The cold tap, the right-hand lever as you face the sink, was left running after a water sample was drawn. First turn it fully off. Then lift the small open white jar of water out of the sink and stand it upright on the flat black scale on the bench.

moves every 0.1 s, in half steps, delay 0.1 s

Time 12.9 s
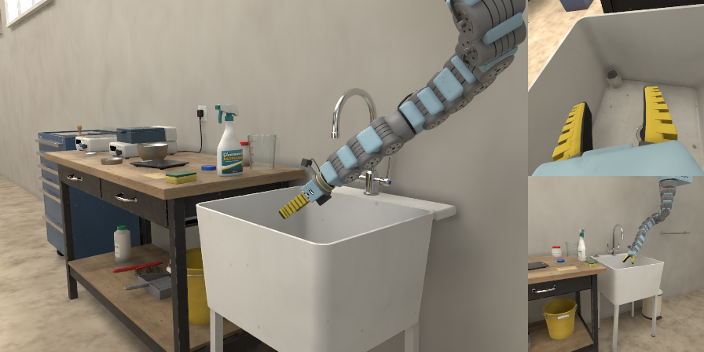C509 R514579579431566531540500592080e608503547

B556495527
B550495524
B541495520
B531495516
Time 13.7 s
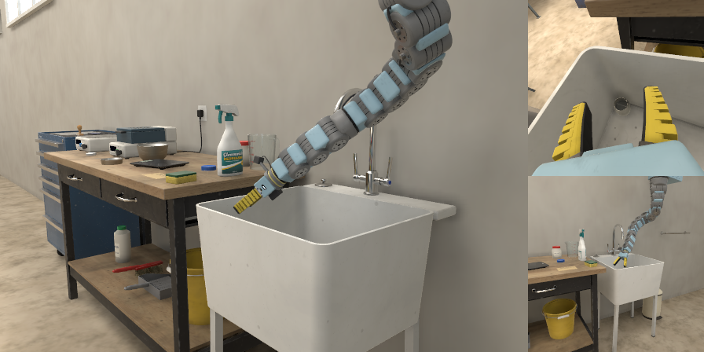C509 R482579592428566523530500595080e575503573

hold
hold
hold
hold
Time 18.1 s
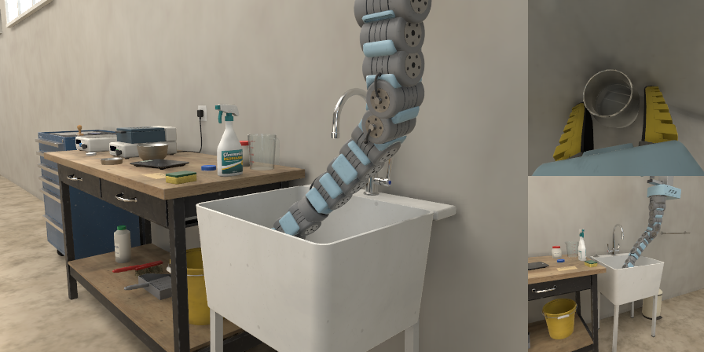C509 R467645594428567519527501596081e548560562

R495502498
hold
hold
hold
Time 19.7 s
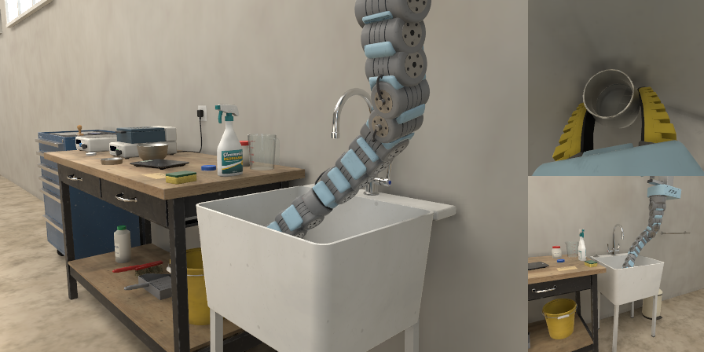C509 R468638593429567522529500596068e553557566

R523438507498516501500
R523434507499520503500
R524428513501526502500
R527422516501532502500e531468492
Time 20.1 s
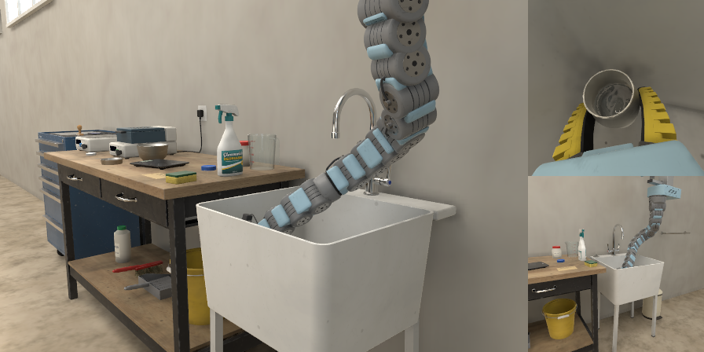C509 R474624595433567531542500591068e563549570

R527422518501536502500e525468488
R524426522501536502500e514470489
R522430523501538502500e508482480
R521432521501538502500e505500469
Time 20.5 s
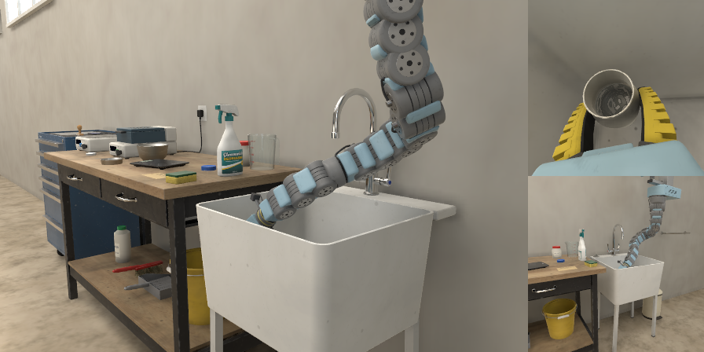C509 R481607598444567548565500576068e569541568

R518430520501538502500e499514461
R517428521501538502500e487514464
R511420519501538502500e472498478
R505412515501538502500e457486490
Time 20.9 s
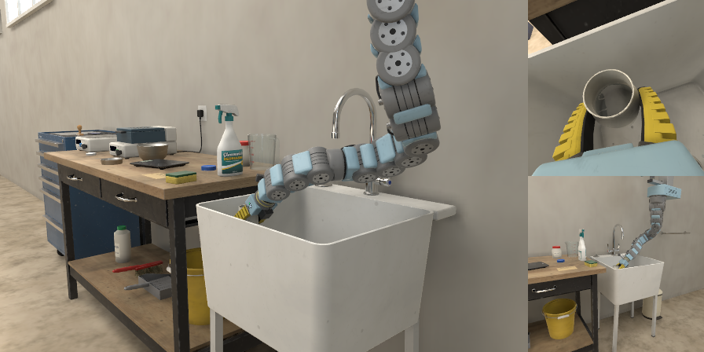C509 R485591601459567562584501555068e569541561

R496408511502532499500e448478498
R482402504502524499500e440466509
R464404504500514500500e434456520
R452412510500508500500
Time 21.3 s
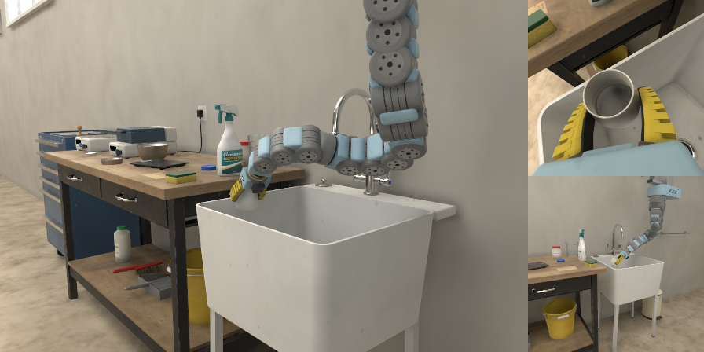C509 R483568603473567569593501536068e556533562

R441416520502506499500
R435424531502506499500
R433434546501508502500
R436442555501512502500
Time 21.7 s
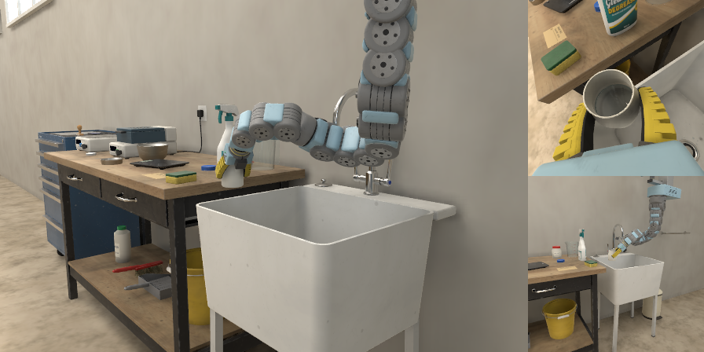C509 R469552609477567570595500531068e539524568

R440450564501514502500
R443456572501516502500
R451462573501518502500e418470509
R459468566503518501500e421480498
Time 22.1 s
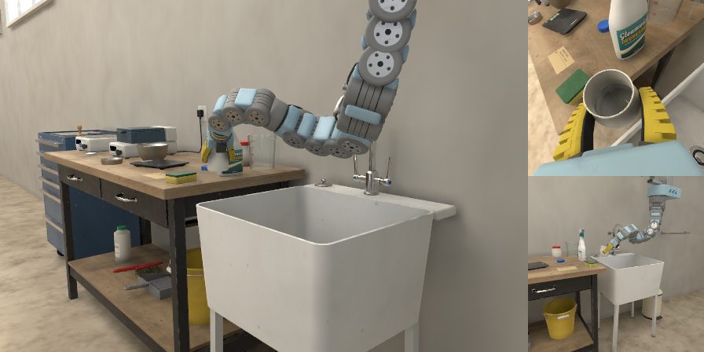C509 R458544623484567572598501521068e525518571

R471476550503514501500
R481486534502510499500
R491494518
hold
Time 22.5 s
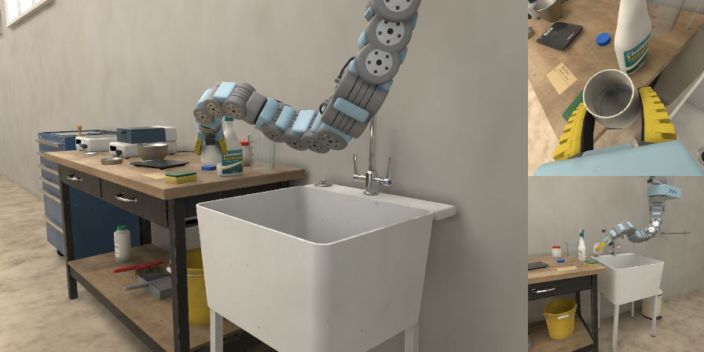C509 R452539633492567574599500511068e511513571

R501500502501500502500
hold
hold
hold
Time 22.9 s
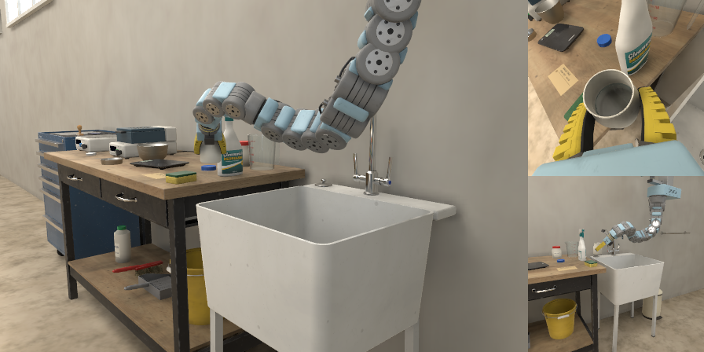C509 R452539633491567574599501511068e510513571

hold
B506498500
B515497501
B525496502
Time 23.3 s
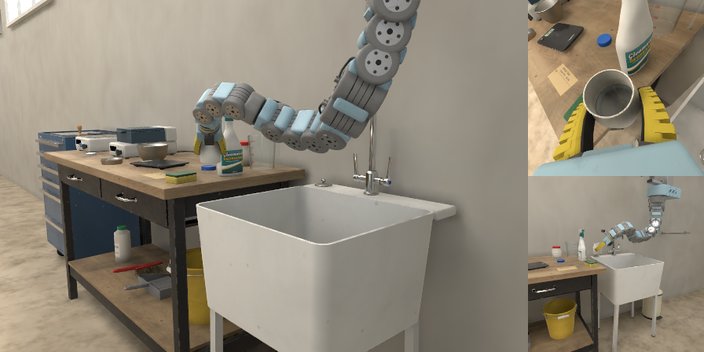C509 R452540634491567574599501511068e510513572

B534494503
B542492503
B549490503
B555489503
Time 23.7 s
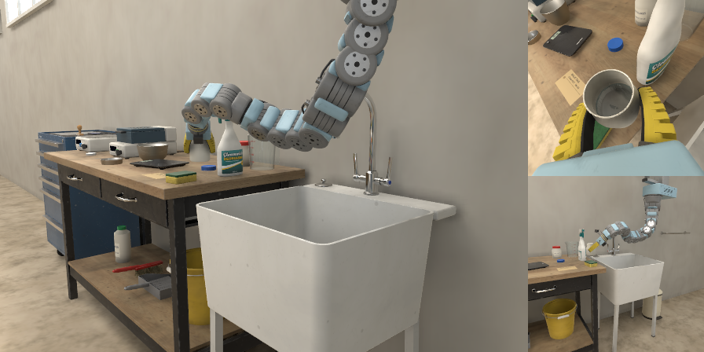C509 R439539646491567574599501512068e500513582

B560489504
B563488505
B565487505
B565487504
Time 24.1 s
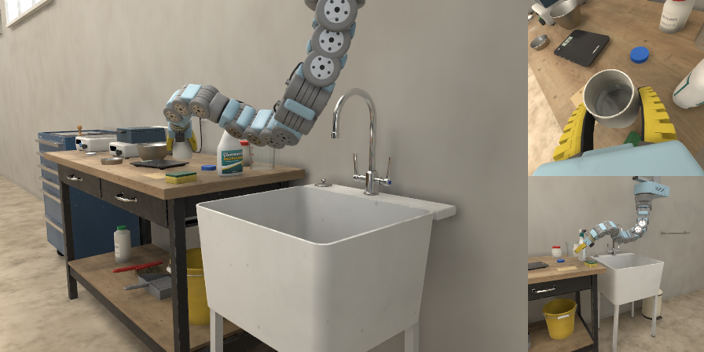C509 R420539665490567574599501513068e482513601

B564486504
B561486504
B558488504
B553489504
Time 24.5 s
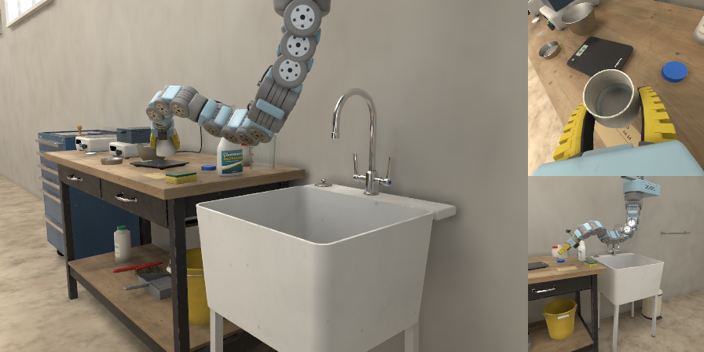C509 R399539685489567574599501514068e462513623

B547489504
B540491503
B532493502
B523495502
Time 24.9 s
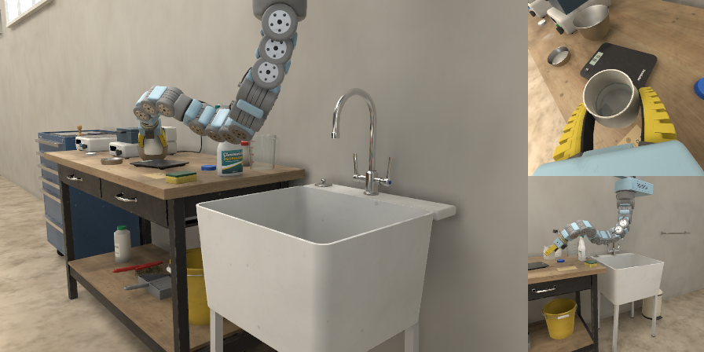C509 R384539699488567573599501515068e447513638

B513497501
hold
hold
hold
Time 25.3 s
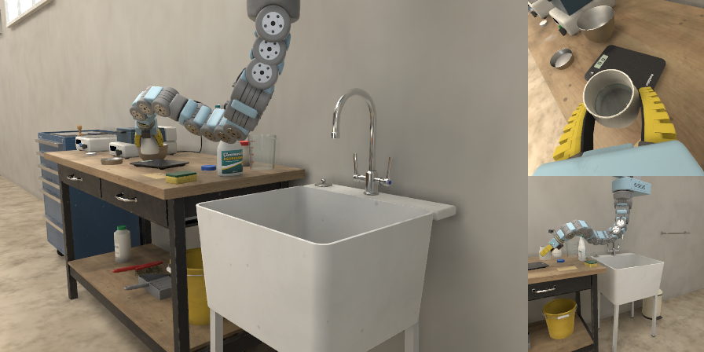C509 R381539703488567573599501516068e442513643

hold
hold
hold
hold
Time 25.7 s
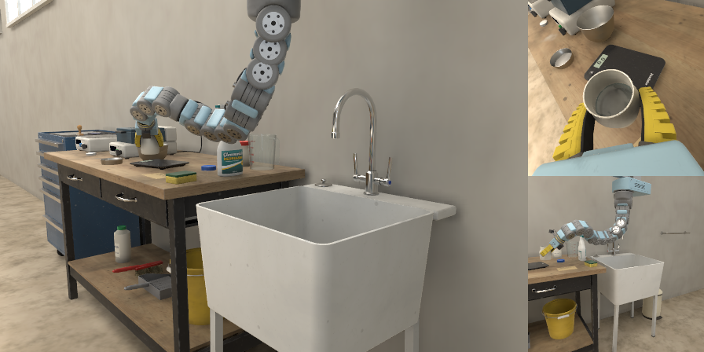C509 R381539702488567573599501516068e442513643

hold
hold
R499498512500502500500
R498496523500504500500
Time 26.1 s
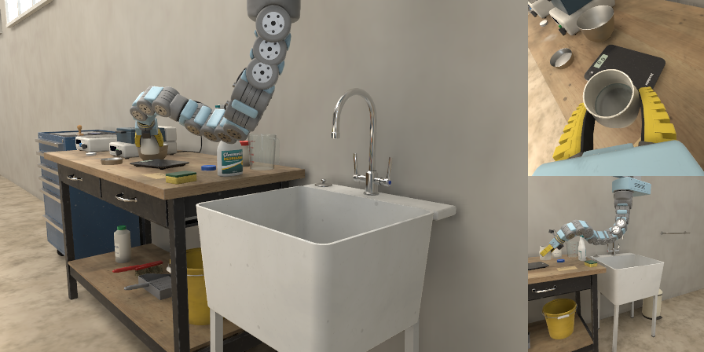C509 R381539703488567573599501515068e442513643

R496490542500508500500
R498488556500512500500
R507494570500512500500
R515502577502512499500
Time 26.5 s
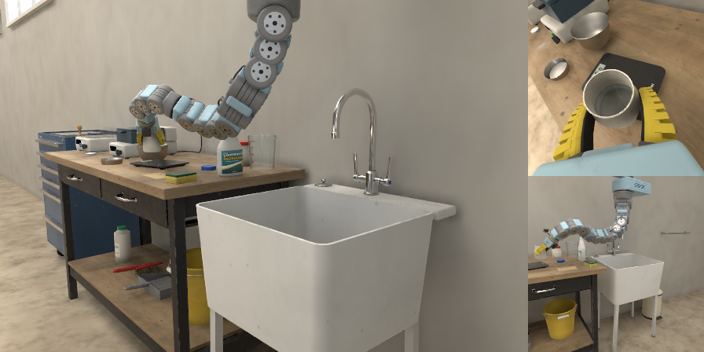C509 R381538714494567574600500508068e437510644

R515508577502510499500
R511518568501506502500
R506532550501504502500
R506544535
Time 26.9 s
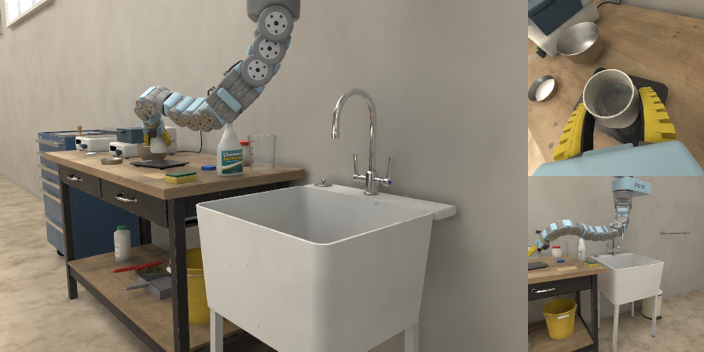C509 R384542730499567574600500501068e429506646

R502542517
R503536507
R499528503
R496518502
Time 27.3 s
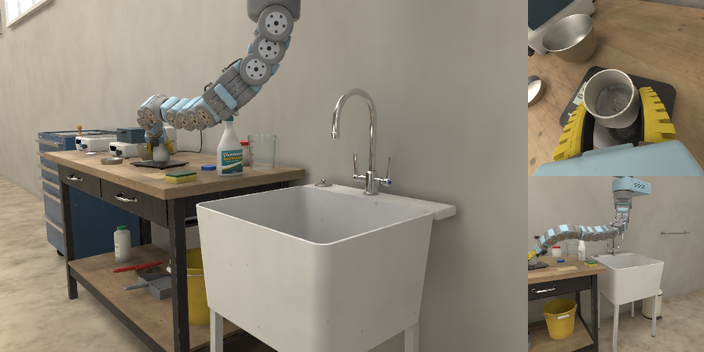C509 R385551734500567574600500501068e426508646

R500510500
hold
hold
hold
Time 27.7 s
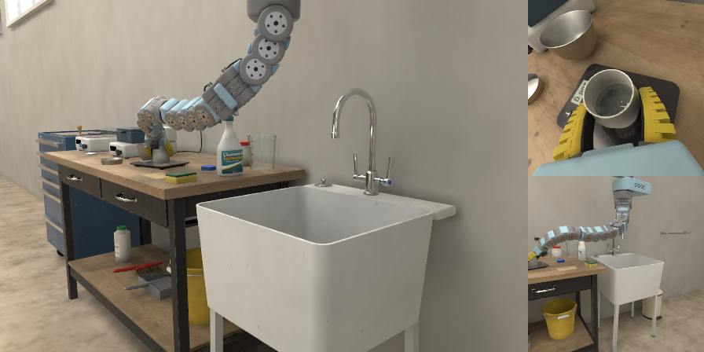C509 R384553734499567574600500501068e426509646

hold
hold
hold
hold
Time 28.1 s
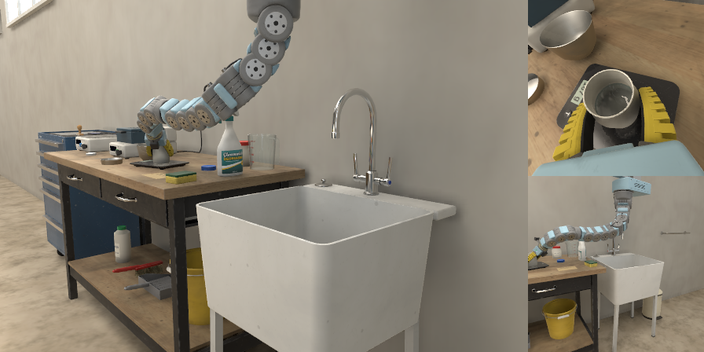C509 R384553734499567574600500501068e426509646

R500500500500500500522
hold
hold
hold
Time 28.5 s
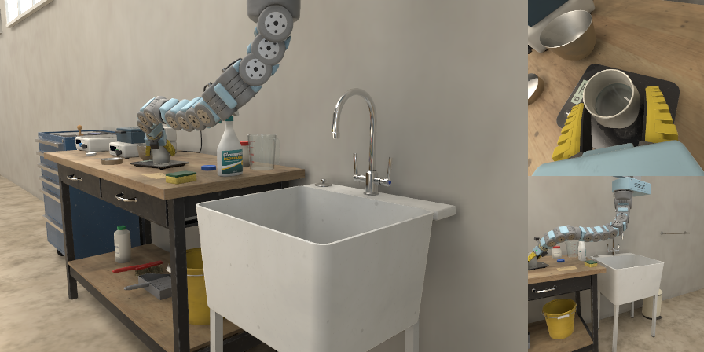C509 R384553734499567574600500501090e426509646

hold
R500494496
R500484487
R499470476500502500500
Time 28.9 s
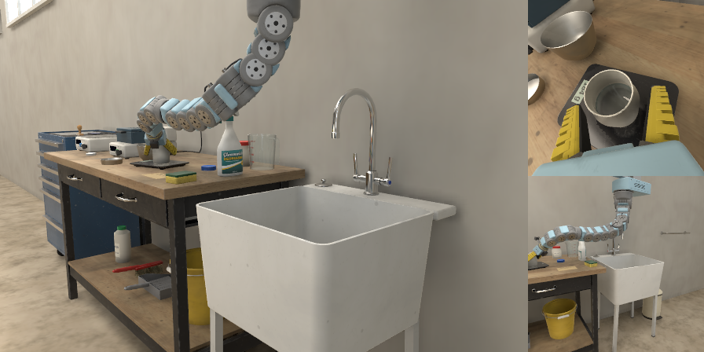C509 R385552733500567574600500501092e426509646

R499454465
R498442454498500501500
R501436451496500500500
R500436453495500498500
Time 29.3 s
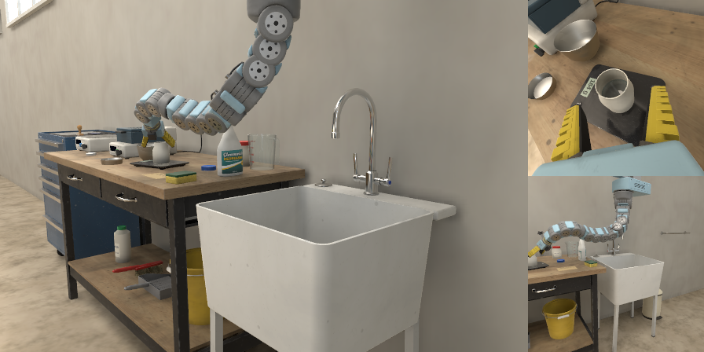C509 R385541724499568574600500501092e432508646

R497440457495500498500
R498452468496502500500
R499468480496502500500
R499482489
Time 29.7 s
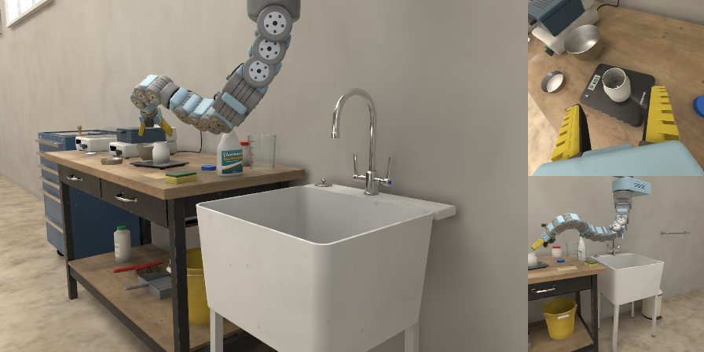C509 R385529715500570571600500501092e434502646

hold
hold
hold
hold
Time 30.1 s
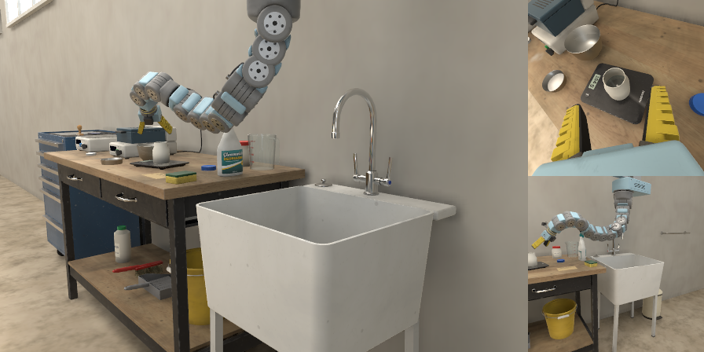C509 R385528715500570571600500500092e433501646

R499498498
R497498499
hold
hold
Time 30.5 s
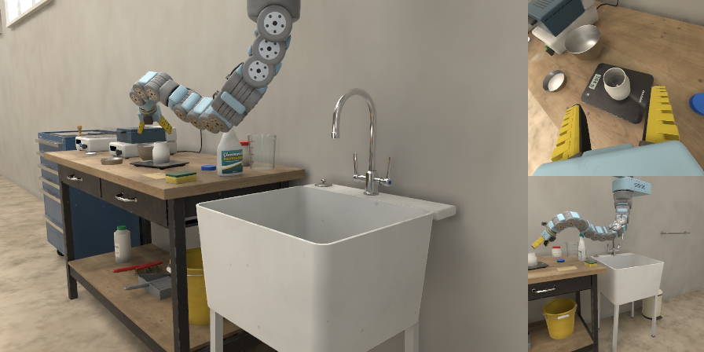C509 R384528715500570571600500500092e433501646

hold
hold
hold
hold
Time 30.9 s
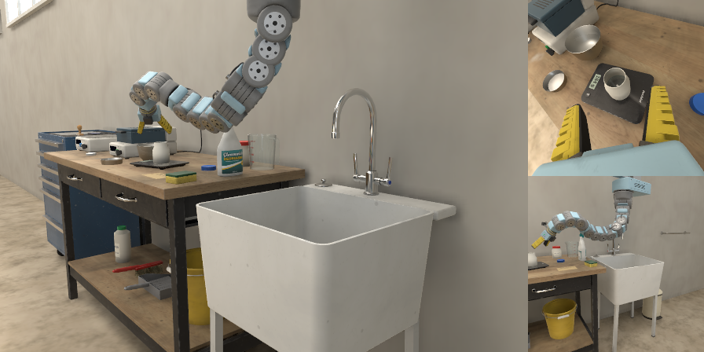C509 R384528715500570571600500500092e433501646

hold
hold
hold
hold
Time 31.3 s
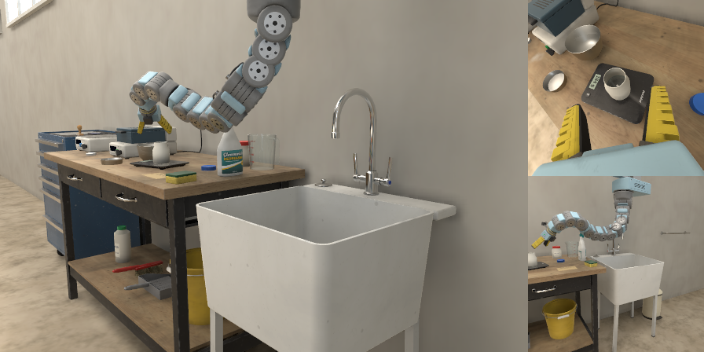C509 R384528715500570571600500500092e433501646

hold
hold
hold
hold
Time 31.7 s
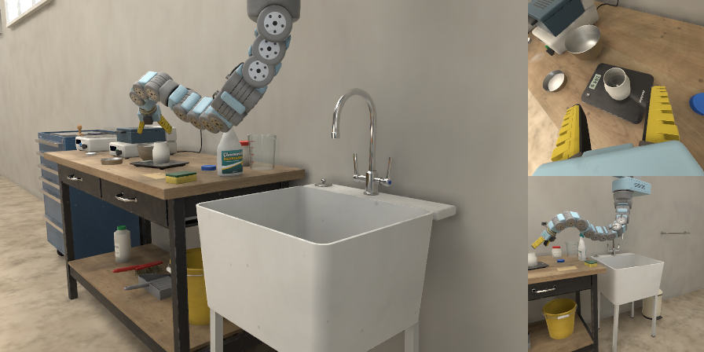C509 R384528715500570571600500500092e433501646

hold
hold
hold
hold
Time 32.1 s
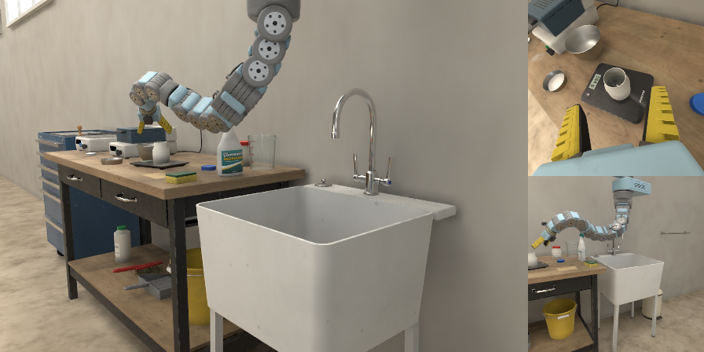C509 R384528715500570571600500500092e433501646

done
